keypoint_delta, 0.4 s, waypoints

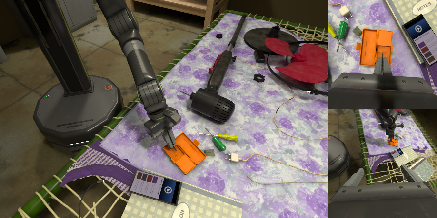R -412 336 193, 68 66 32, 66 -35 -66, 110. L 14 577 342, 29 92 -27, -79 7 -61, 4. Camera 624, -2 75 66, 100 2 0

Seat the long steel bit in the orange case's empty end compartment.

R500500500500500500500500500 L506515494508496494501497488
